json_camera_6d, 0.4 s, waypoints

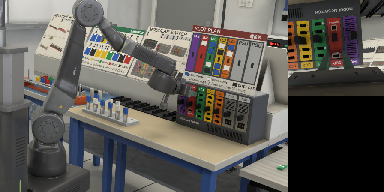R 196 -12 1849, 61 20 77, -74 -21 64, 30. Base. Camera 574, 7 -97 -24
{"arm": {"position": [0.196, -0.012, 1.849], "rotation": [-0.286, 0.958, -0.018, -0.737, -0.209, 0.643], "gripper": 0.030}, "base": [0.000, 0.000, 0.000]}

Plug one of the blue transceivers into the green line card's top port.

{"arm": {"position": [0.151, -0.004, 1.812], "rotation": [-0.326, 0.943, -0.071, -0.743, -0.209, 0.636], "gripper": 0.030}, "base": [0.000, 0.000, 0.000]}
